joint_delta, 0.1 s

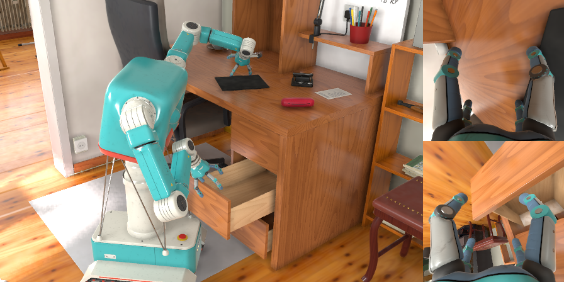R joints 34 27 -72 135 0 -98 38, 304 -55 530, 48 23 -85, 54 68 49, 112, tips 0 -63 123, 62 0 123, 0 63 123, -62 0 123. L joints 85 111 -86 96 -117 95 -21, 349 748 790, -24 70 -67, 82 -22 -52, 126, tips 0 74 122, 73 0 123, 0 -73 123, -73 0 123. Torso joints 179. Camera 524 -1731 1548, -12 89 -44, 99 13 0

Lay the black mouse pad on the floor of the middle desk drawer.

R500500500500500500500499t500500500i501500500m500499501r499500500 L505498518561505508514500t500501499r492500496
